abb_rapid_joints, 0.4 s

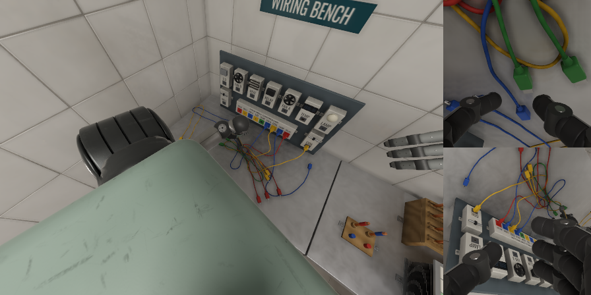R joints 131 41 -108 110 -58 36 22, 503 -74 1298, 5 44 -89, -87 46 18, 27, tips 0 -23 145, 23 21 146, 0 21 146, -23 21 146. L joints -5 23 2 112 -20 -98 5, 460 419 901, 16 43 -89, -96 28 -4, 28, tips 0 24 145, 23 -100 132, 0 -22 146, -23 -99 132. Torso joints 859. Base. Camera 99 54 1572, 35 42 -84, 77 -64 0
T_ROB_R: MoveAbsJ [130.7,40.6,-108.2,109.5,-57.8,36.4,22.4], vmax, fine, tool0;
T_ROB_R: g_MoveTo 26.8;
T_ROB_R: Set_thumb [0.0,-23.1,144.8];
T_ROB_R: Set_index [23.0,21.5,146.3];
T_ROB_R: Set_middle [0.0,21.5,146.3];
T_ROB_R: Set_ring [-23.0,21.5,146.3];
T_ROB_L: MoveAbsJ [-5.4,22.8,2.4,111.8,-19.8,-97.7,5.2], vmax, fine, tool0;
T_ROB_L: g_MoveTo 27.9;
T_ROB_L: Set_thumb [0.0,23.7,144.7];
T_ROB_L: Set_index [23.0,-99.7,131.8];
T_ROB_L: Set_middle [0.0,-21.9,146.2];
T_ROB_L: Set_ring [-23.0,-99.1,132.3];
Set_torso [858.6];
Set_base [0.0,0.0,0.0];

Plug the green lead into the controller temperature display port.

T_ROB_R: g_MoveTo 26.7;
T_ROB_R: Set_thumb [0.0,-23.0,144.4];
T_ROB_R: Set_index [23.0,21.6,146.3];
T_ROB_R: Set_middle [0.0,21.6,146.3];
T_ROB_R: Set_ring [-23.0,21.6,146.3];
T_ROB_L: MoveAbsJ [-5.8,25.4,-0.7,107.2,-19.2,-92.8,8.0], vmax, fine, tool0;
T_ROB_L: g_MoveTo 26.6;
T_ROB_L: Set_thumb [0.0,22.7,144.7];
T_ROB_L: Set_index [23.0,-102.8,128.6];
T_ROB_L: Set_middle [0.0,-20.9,146.2];
T_ROB_L: Set_ring [-23.0,-102.7,128.7];
Set_base [0.2,0.0,0.0];
